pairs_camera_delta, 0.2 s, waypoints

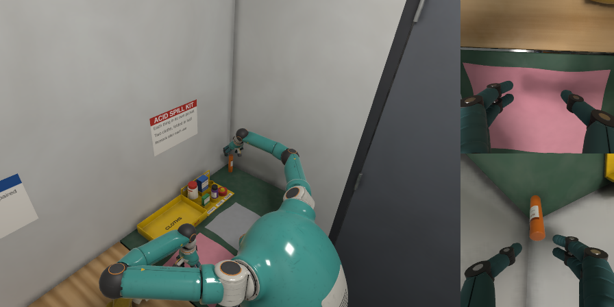R 8 -8 1784, -25 41 88, -92 17 -34, 49, tips 0 -33 146, 12 33 147, -12 32 147. L -166 494 1178, -2 85 53, -78 -34 52, 76, tips 0 47 145, 12 -46 146, -12 -46 146. Base. Camera 1117, 3 -84 -55

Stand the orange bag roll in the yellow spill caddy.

R: position x=-1 y=+20 z=+10 rotation rx=+0.0 ry=-0.4 rz=-0.3 grip=-10 thumb thumb_x=+0 thumb_y=+4 thumb_z=+0 index index_x=+0 index_y=-4 index_z=+0 middle middle_x=+0 middle_y=-6 middle_z=+0 | L: position x=+0 y=-1 z=+0 rotation rx=+0.0 ry=+0.6 rz=+0.5 grip=+1 thumb thumb_x=+0 thumb_y=+0 thumb_z=+0 index index_x=+0 index_y=+1 index_z=+0 middle middle_x=+0 middle_y=+1 middle_z=+0 | base forward=+0 left=+0 turn_left=+0.0
